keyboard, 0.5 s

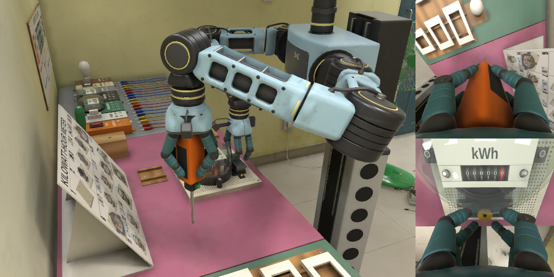R 89 548 976, 0 100 0, -35 0 94, 18, tips 20 -15 129, 19 20 131, -19 20 131, -19 -20 131. L -37 352 583, 0 100 0, -100 0 0, 19, tips 19 17 130, 19 -18 130, -19 -17 130, -19 17 130. Base. Camera 612, -1 45 89, 100 1 0

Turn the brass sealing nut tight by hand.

R> d21 z4 thumb -1 -8 2 index 0 -1 0 L> x15
